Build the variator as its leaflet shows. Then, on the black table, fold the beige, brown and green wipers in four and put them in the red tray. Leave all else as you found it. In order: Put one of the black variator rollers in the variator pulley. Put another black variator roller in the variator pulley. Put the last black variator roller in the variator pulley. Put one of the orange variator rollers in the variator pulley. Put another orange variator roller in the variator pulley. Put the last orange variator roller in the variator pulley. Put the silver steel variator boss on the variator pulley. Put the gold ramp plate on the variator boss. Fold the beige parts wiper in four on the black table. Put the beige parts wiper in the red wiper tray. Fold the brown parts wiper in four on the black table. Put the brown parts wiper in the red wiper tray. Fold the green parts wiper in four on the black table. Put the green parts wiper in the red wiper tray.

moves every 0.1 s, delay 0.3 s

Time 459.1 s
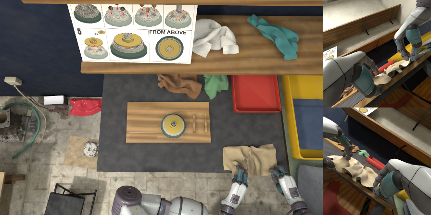C575 R644794247492587549488450586000t521547653i530568655m506567654e742735129 L600794246526565572478576439037t521471653i530413654m506413654e467767215

Rt501512496i500491497m500496498
Rt502521493i499486495m501494497
Rt503529490i499483493m501491495
Rt504527491i499486494m501492496
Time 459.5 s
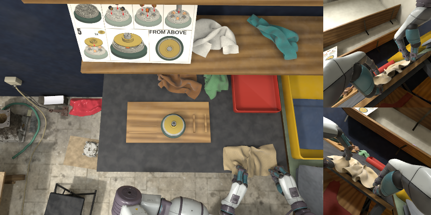C575 R644794247492587549488450586000t521547655i530565656m505564656e742735129 L600794246526565572478576439037t521471653i530413654m506413654e467767215

Rt504526491
Rt504526491
Rt505526490i498486494m501491496
hold
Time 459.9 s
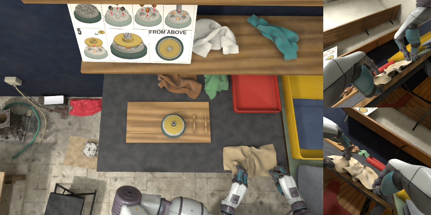C575 R644794247492587549488450586000t519548654i531561655m506564655e742735129 L600794246526565572478576439037t521471653i530413654m506413654e467767215

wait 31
Lt500499500
L500500499
L500500498t501494499i500503500m500502500
L499501498t501487497i500508498m500504499
L499502498t502480495i500512497m500506498
L499502498t501482495i500512497m500506498
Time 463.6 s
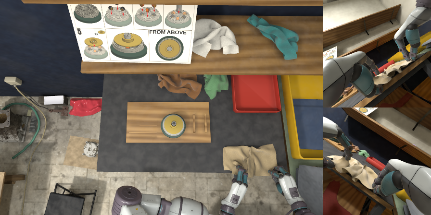C575 R644794247492587549488450586000t519550654i532561654m506564655e742735129 L600794245526565572478576439036t521470653i530413654m506413654e467767215

L500502498t499507503i500497502m500501501
L500502499t498510504i500496503m500501502
L499503499t499509504i500498503m500502502
L499503498t500500501i500503500m500504500
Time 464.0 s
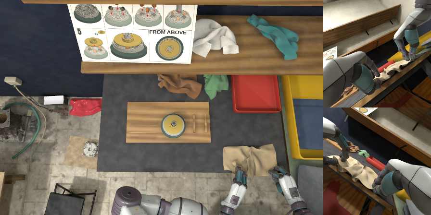C575 R644794247492587549488450586000t519550654i532561654m506564655e742735129 L600794245526565572478576439009t523452649i530425652m506419653e467767214

L499502498t500496501i500506500m500505500
L500502498t500496500i500505500m500505500
L500502498t500495500i500505500m500505500
L499502498i500504500m500505500
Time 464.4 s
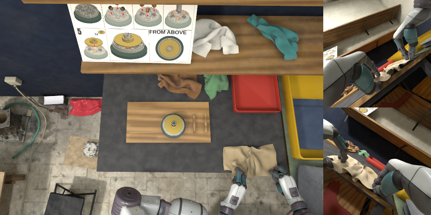C575 R644794247492587549488450586000t519550654i532561654m506564655e742735129 L599795244526565572478576439018t521461653i530423655m506421654e467767214

L499502498t500497499i500503499m500501499
L499502498t501490497i500507498m500503499
L500502498t500498500i500503500m500503500
Lt500498501i500503501m500504501
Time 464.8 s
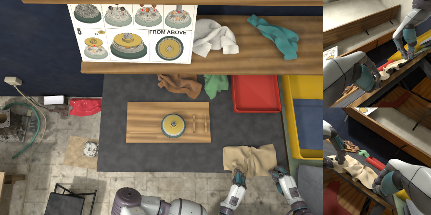C575 R644794247492587549488450586000t519550654i532561654m506564655e742735129 L599796243526565572478576439007t522456653i530429655m506427655e467768213

L500501500i500503501m500504501
Lt500497500i500505500m500505500
Lt500495500i500507499m500506500
Lm500506500
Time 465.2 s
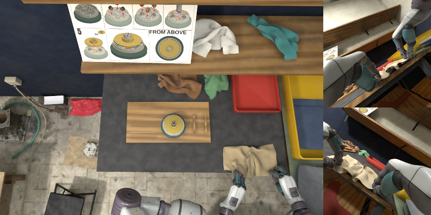C575 R644794247492587549488450586000t519550654i532561654m506564655e742735129 L599797243526565572478576439000t522452653i530433655m506430655e467768213

Lt500497500m500506500
Lt501488496i499510497m500504498
Lt502479493i499515495m501506497
Lt503473490i499518493m501508495
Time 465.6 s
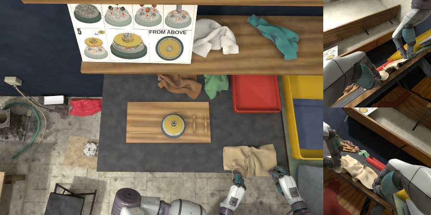C575 R644794247492587549488450586000t519550654i532561654m506564655e742735129 L599797243526565572478576439000t521453655i530435656m506436655e467768213

Lm501507496
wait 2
R500498500 L500498499499500500500
R500495500499500499500 L499495498498500500500
R500490501498500499500e503492506 L499490499497500501500e499495505
R500487502497500500500e504490508 L498486501496499501500e500494507
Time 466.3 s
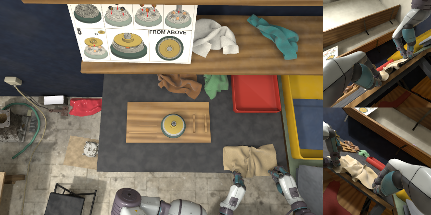C575 R644794247492587549488450586000t519550654i532561654m506564655e742735129 L599797243526565572478576439000t522452655i531437655m506439654e467768213

R500485504495502501500 L498483504492497500500e501495507
R501485506493503502500 L497482508488495498500e501496506
R501482511493503502500 L496479514487494496500e501494508
R502481515493503503500 L494479520486493495500e500491510
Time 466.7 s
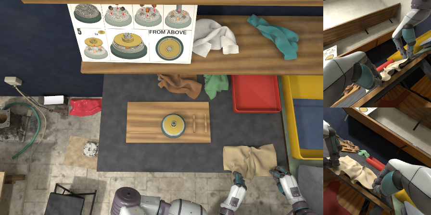C575 R644790247492588546488453587000t519550654i532561654m506564655e743732132 L598793242525568569478573435000t522452655i531437655m506440653e466766215

R502480519492503503500 L493478524486493495500e499488512
R503479521492503503500 L492476526485493496500
R503478521492503502500 L491475526486493496500
R503477520492504502500 L491474525486493496500
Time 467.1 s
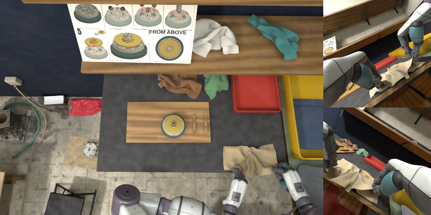C575 R645784251492592539493460592000t519550654i532561654m506564655e744730137 L597786247524577559486562423000t522452655i531437655m506440653e467764217

R502476518492503502500 L491473524486495496500e496480515
R502474518492501502500 L491472522485498496500e492475516
R503472518491500501500 L489470522486499497500e488472514
R502471518491500501500 L489469521486500497500e487472512
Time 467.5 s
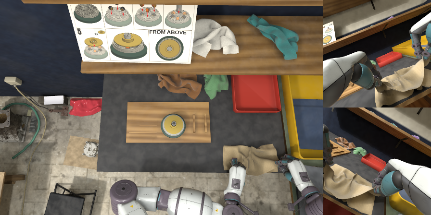C575 R646776259490595529498471596000t519550654i532561654m506564655e743728146 L593777257524586544497546411000t522452654i531437655m506440653e466759222

R502469518491500501500 L489467521486501497500e487470511
R503470517491500501500 L489468519485501496500e488471510
R502467516491499501500 L490466517485501496500e490473510
R502467513490500501500 L492466514485501496500e494475510
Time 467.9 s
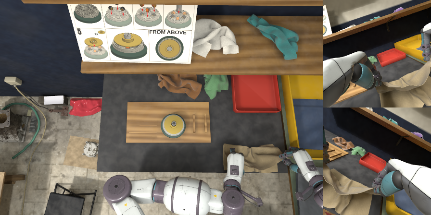C575 R646765265488598518500482598000t519550654i532561654m506564655e742724156 L590766264527592527501528404000t522452654i531437655m506440653e462748228

R501466509490500501500 L494465510486501497500e498477512
R501465505491500500500 L495464505486500498500e503478514
R501463501491500500500 L496462502486500499500e507479516
R501459499490500500500 L497458500486500500500e510478518
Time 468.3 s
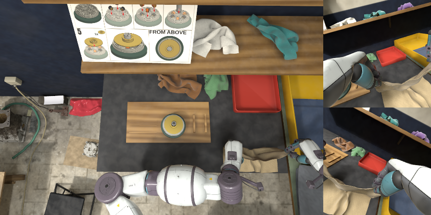C575 R647752271486599505500495600000t519551654i532561654m506564655e741720166 L586753270532594507501508400000t522452654i531437655m506440653e458737232

R501458497490500500500 L498458498485500500500e513478519
R502459496490500500500 L498459496485500500500
R502464495490500500500 L497464495486500500500
R502469493490499499500 L497470494486501501500t502474490e508476514
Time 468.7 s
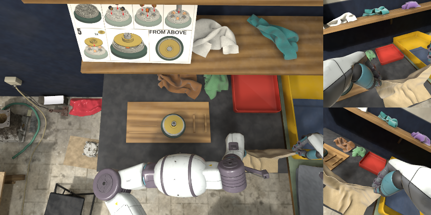C575 R647735271485598490500510600000t519551654i532561654m506565655e738712177 L584735271534593487500486401000t522452654i531437655m506440653e461726240

R501478491490499499500 L497479491485501501500e500472510
R501486488490500500500 L498487488485500500500e494470505
R501493481491500500500 L499493482485500500500e493476502
R501494474491500500500 L499495476485500500500e497486501
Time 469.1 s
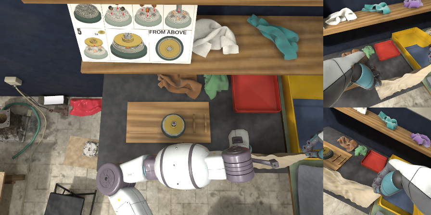C575 R648723268485597479499521598000t519551653i532561655m506565656e737707183 L583723268535589471500469405000t522452654i531437655m506440653e464721244

R500496469491500499500 L500497470484500500500e500497501
R500497468491500500500 L500499469485500500500e501501500
R500500471492500500500 L500501472486500500500e498496499
R500501474493500500500 L500503475488500501500e494490498
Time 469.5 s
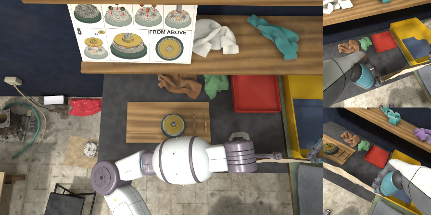C575 R648718259485593465499535594000t519551653i532561655m506565656e737703183 L583718258534580451500448414000t522452654i531437655m506440653e462711245

R500504477493500500500 L500506477490500501500e493493497
R500507478494500500500 L500509479491500500500
R500512480494500500500 L500513480492500500500
R500514481494500500500 L500515481492500500500
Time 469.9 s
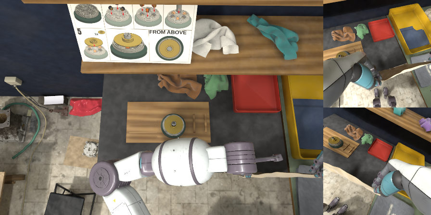C575 R648718248486589457499543590000t519551653i532561655m506565656e739703180 L583717248535571439500435424000t522451654i531437655m506440653e460710245

R500513486495500500500 L500514486494500500500
R500510490496500500500 L500512490495500500500
R500507494 L500507494497501500500
R500505496 L500504496
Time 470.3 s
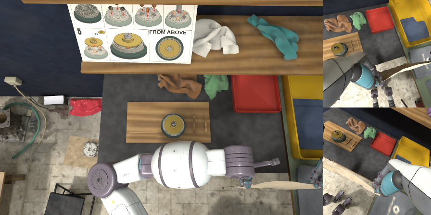C575 R648722239486586450500550587000t519551653i532561655m506565656e740704176 L583721239535564432501427432000t522451654i531437655m506440653e459711243

L500502499499500500500
hold
hold
hold
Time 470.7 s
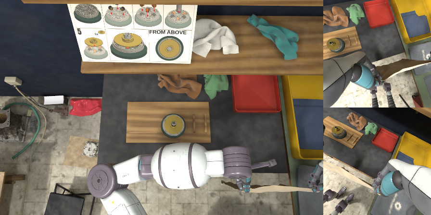C575 R648725236486584448500553585000t519551653i532561655m506565656e741705175 L583725236534561428500424435000t522451654i531437655m506440653e458714242

hold
hold
hold
hold
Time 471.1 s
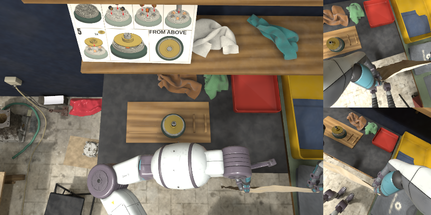C575 R648725236486584448500553585000t519551653i533561655m506565656e741705174 L583725236534560428500423436000t522451654i531437655m506440653e458714242

hold
hold
hold
hold
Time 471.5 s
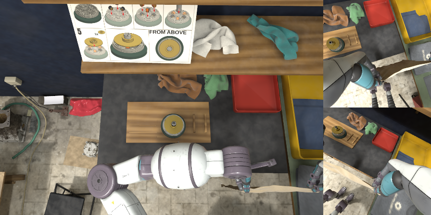C575 R648725236486584448500553585000t519551653i532561655m506565656e741705175 L583725236534560428500423436000t522451654i531437655m506440653e458714242

R500508500 L500508499
R500517500e502503494 L500518499501500500500
R500529500 L500529500
R500534500 L499534500502500500500
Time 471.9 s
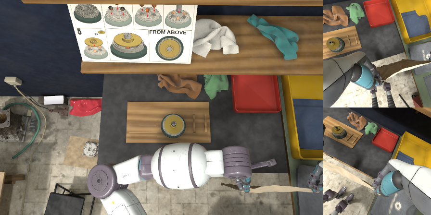C575 R648725236486584448500553585000t519551653i533561655m506565656e741705175 L583725236534560428500423436000t522451654i531437655m506440653e458714242

R500537499 L499536500
R500533500 L500533500502500500500
R500530501 L500529501503500500500
R500527503501500500500 L500527503504500500500
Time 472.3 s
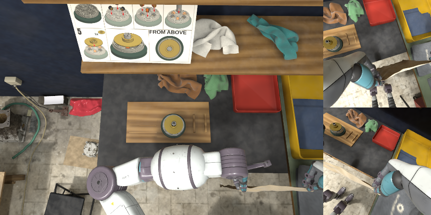C575 R648737236486584447500553585000t519551653i533561655m506565656e742709171 L583737236534562429500424435000t522451654i531437655m506440653e456720238

R500524508502500500500 L499525508505499500500
R500522515503500500500 L500522515505499500500
R500521522503500500500 L500520522506500500500
R500520526503500500500e494507510 L500518526506500500500
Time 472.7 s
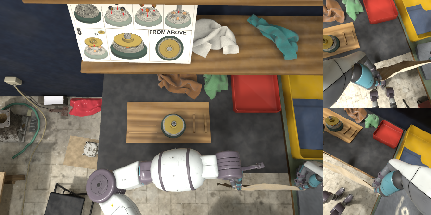C575 R648747237486584447499553585000t519551653i533561655m506565656e742713169 L583747236534564431500426432000t522451654i531437655m506440653e454724236

R499517528504500500500 L500516528506500500500
R500515528504500500500 L500514528506499500500e500500500
R500513527504500500500 L500513527507499500500e500499501
R500511526503500500500 L499511526508499500500
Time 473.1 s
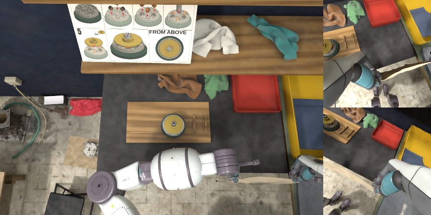C575 R648756244486585450499550586000t519551653i532561655m506565656e740717171 L583756244534569435500431427000t522451654i531437655m506440653e454726234

R500509527504500499500 L499509526508500500500
R499508528 L500507527508500500500
R500508528504500500500 L500507528507500500500
R499508528504500500500 L500508528507499500500
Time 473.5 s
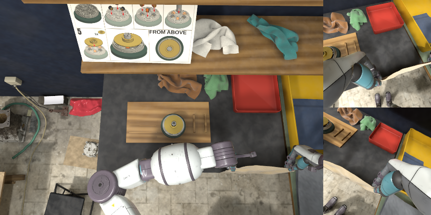C575 R648761256486587454499547588000t519551653i532561655m506565656e737720176 L583761256534574442500438422000t522451654i531437655m506440653e455727235

R500508528504501500500 L500508528507500500500
R500508528503500500500 L500508527507500500500
R500509529503500500500e492502513 L500508528507500500500
R500509529504500500500 L500508528506499500500
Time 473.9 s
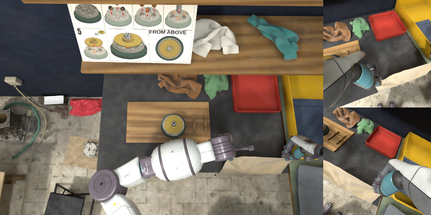C575 R648765269486590458499542591000t519551653i532561655m506565656e732723184 L582765269534580450501447415000t522451654i531437655m506440653e456728236

R500509529504500500500 L500508528506499499500
R500509528504500500500 L500509528506500499500e503500503
R500509527 L500509527505500500500
R500508526503500500500 L500508526505500500500
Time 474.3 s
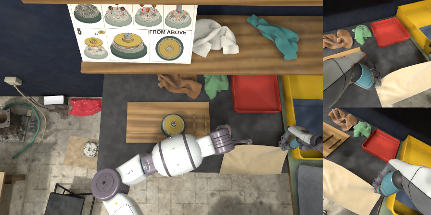C575 R648768279486591461499540592000t519551653i532561655m506565656e729724188 L583768279534583456500453412000t522451654i531437655m506440653e458728236

R500508525503500500500 L500508524504499500500
R500508523 L500509522504499500500
R499509521 L500508521
R499509521 L499508521502500500500
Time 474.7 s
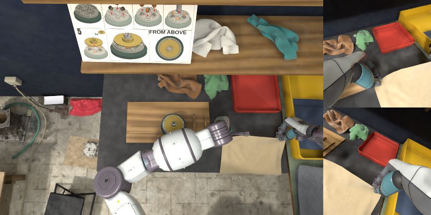C575 R648772290486592464499536593000t519551653i532561655m506565656e725726193 L583772290534586461500459409000t522451654i531437655m506440653e459729238

R499509521e490500512 L500508521502500500500
R500508520 L500508520503500500500
R500507519 L500508519
R501508517 L499508517502500500500
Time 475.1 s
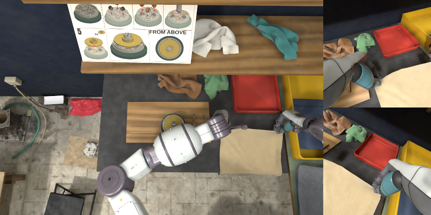C575 R648775299486593465499535594000t519551653i532561655m506565656e720728198 L582775299534587464500462408000t522451654i531437655m506440653e462730239

R500506514 L500506513
R500505510 L500504509
R500503506 L501502505
L500502503502499500500
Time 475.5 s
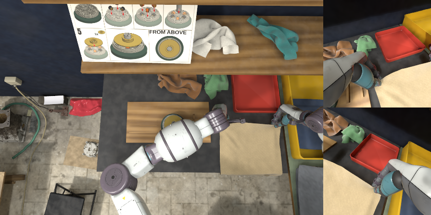C575 R648779307486593465499535594000t519551653i532561655m506565656e716728203 L582778307534588466500464407000t522451654i531437655m506440653e465731240

R500500501
hold
hold
hold
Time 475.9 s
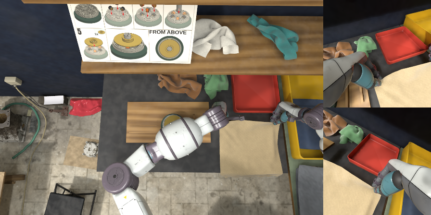C575 R648780310486593465499535594000t519551653i532561655m506565656e714729205 L582780310534588468501466406000t522451654i531437655m506440653e466732241

hold
hold
hold
hold
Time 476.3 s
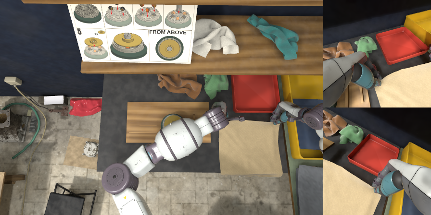C575 R648780310486593466499535594000t519551653i532561655m506565656e714729205 L582780310534589468501466406000t522451654i531437655m506440653e466732241

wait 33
L500500501
R500500501 L500500502
R500500502 L500500504
R500500503 L500500505
R500500504 L500500505
R500500504 L500499504
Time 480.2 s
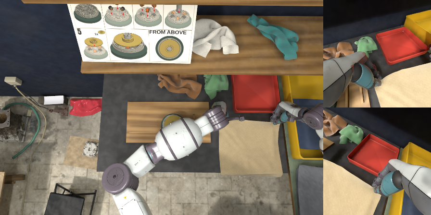C575 R648780310486593466499535594000t519551653i532561655m506565656e714729205 L582780310534589468501466406000t522451654i531437655m506440653e466732241

L500499504
R500500501
L500500502
R500500501
